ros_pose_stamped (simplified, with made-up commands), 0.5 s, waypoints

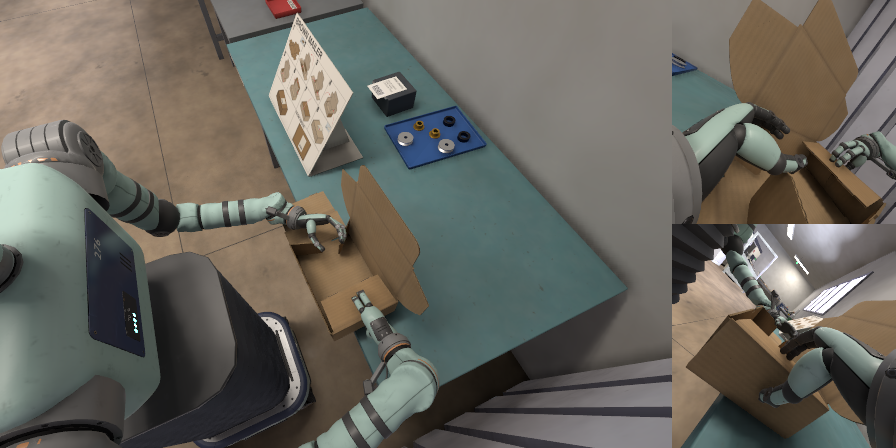R 435 -105 847, -1 48 -88, -1 88 48, 57, tips 13 5 104, 18 75 105, 4 74 105. L 435 81 860, 2 -100 -4, -98 -1 -18, 39, tips 17 -16 104, 18 -67 105, 4 -68 105. Base. Camera 323 -265 1589, 17 47 -87, 92 -39 -3
right_pose: {position: {x: 0.4348, y: -0.1054, z: 0.8470}, orientation: {x: 0.007, y: -0.968, z: -0.249, w: 0.004}}
right_gripper: {position: 0.0568}
right_thumb: {thumb_x: 0.0125, thumb_y: 0.0050, thumb_z: 0.1043}
right_index: {index_x: 0.0180, index_y: 0.0746, index_z: 0.1051}
right_middle: {middle_x: 0.0035, middle_y: 0.0744, middle_z: 0.1049}
left_pose: {position: {x: 0.4345, y: 0.0813, z: 0.8604}, orientation: {x: 0.465, y: -0.550, z: 0.538, w: 0.439}}
left_gripper: {position: 0.0390}
left_thumb: {thumb_x: 0.0168, thumb_y: -0.0156, thumb_z: 0.1044}
left_index: {index_x: 0.0178, index_y: -0.0665, index_z: 0.1053}
left_middle: {middle_x: 0.0042, middle_y: -0.0679, middle_z: 0.1051}
base: {forward: 0.0000, left: 0.0000, turn_left: 0.000}

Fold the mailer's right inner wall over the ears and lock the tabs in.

right_pose: {position: {x: 0.4353, y: -0.1061, z: 0.8424}, orientation: {x: 0.008, y: -0.972, z: -0.233, w: 0.001}}
right_gripper: {position: 0.0532}
right_thumb: {thumb_x: 0.0125, thumb_y: 0.0090, thumb_z: 0.1044}
right_index: {index_x: 0.0180, index_y: 0.0736, index_z: 0.1051}
right_middle: {middle_x: 0.0032, middle_y: 0.0738, middle_z: 0.1050}
left_pose: {position: {x: 0.4330, y: 0.0809, z: 0.8580}, orientation: {x: 0.465, y: -0.547, z: 0.536, w: 0.444}}
left_gripper: {position: 0.0420}
left_thumb: {thumb_x: 0.0126, thumb_y: -0.0135, thumb_z: 0.1043}
left_index: {index_x: 0.0178, index_y: -0.0664, index_z: 0.1052}
left_middle: {middle_x: 0.0033, middle_y: -0.0667, middle_z: 0.1050}
base: {forward: 0.0000, left: -0.0003, turn_left: 0.000}
